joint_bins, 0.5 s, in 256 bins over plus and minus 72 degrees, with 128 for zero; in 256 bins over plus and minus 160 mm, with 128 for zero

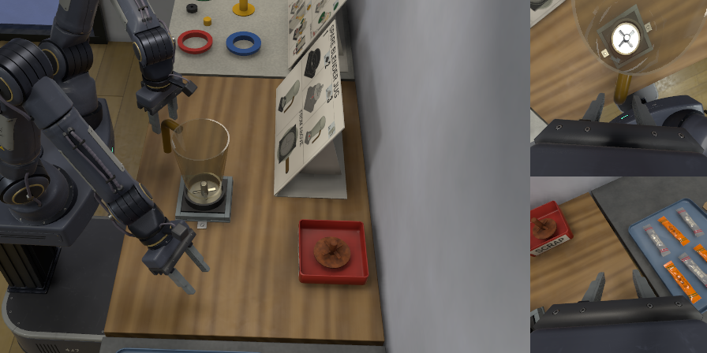R joints -35 23 -63 121 40 3 140, 468 -381 126, 55 -24 -80, -40 -92 0, 50. L joints -27 25 19 103 -24 70 -156, 352 -1 208, 0 0 -100, -54 -84 0, 50. Torso joints 457. Base. Camera 613 -1016 1219, -1 65 -76, 100 4 3

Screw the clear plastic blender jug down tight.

128 128 128 128 128 128 128 115 116 124 115 119 136 138 207 116 128 128 128 128
